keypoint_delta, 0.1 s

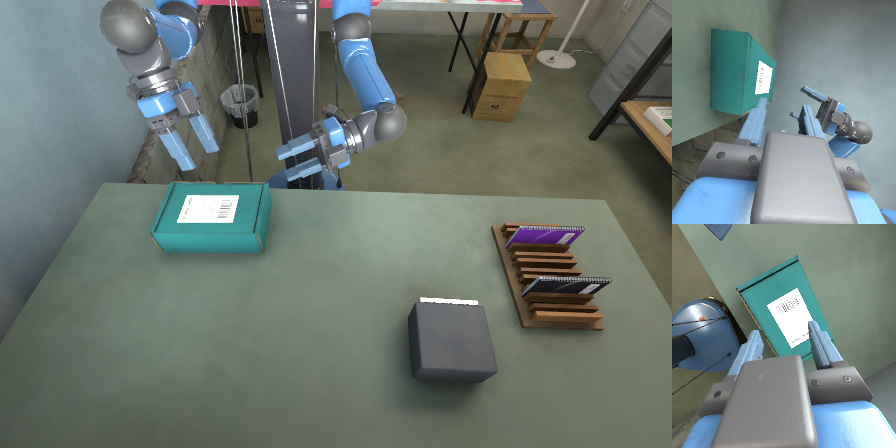R -262 435 498, 29 91 -31, -31 -22 -92, 66. L -92 456 497, -91 19 -36, -21 -98 2, 47. Base. Camera 1455, 1 80 60, 100 -1 0

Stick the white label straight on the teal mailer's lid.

R498499501 L500499501
